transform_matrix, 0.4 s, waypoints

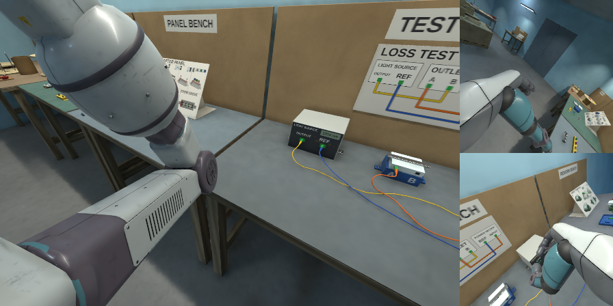R 759 -402 284, 70 33 -64, 42 -91 0, 9, tips 24 37 133, 26 79 135, 9 54 92. L 396 574 446, 58 70 -42, 77 -63 0, 119, tips 21 14 152, 30 -130 154, 6 -130 154. Base. Camera 254 43 446, 71 40 -58, 49 -87 0
right matrix: 0.577 0.425 0.698 0.759 0.273 -0.905 0.325 -0.402 0.770 0.003 -0.638 0.284; gripper: 0.009; thumb: 0.024 0.037 0.133; index: 0.026 0.079 0.135; middle: 0.009 0.054 0.092
left matrix: 0.264 0.773 0.577 0.396 0.321 -0.635 0.703 0.574 0.910 -0.001 -0.415 0.446; gripper: 0.119; thumb: 0.021 0.014 0.152; index: 0.030 -0.130 0.154; middle: 0.006 -0.130 0.154
base: 0.000 0.000 0.000

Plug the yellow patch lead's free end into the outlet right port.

right matrix: 0.576 0.425 0.698 0.759 0.273 -0.905 0.326 -0.402 0.770 0.002 -0.638 0.284
left matrix: 0.264 0.773 0.577 0.396 0.321 -0.634 0.703 0.573 0.910 -0.001 -0.415 0.446
base: -0.009 -0.044 -0.075
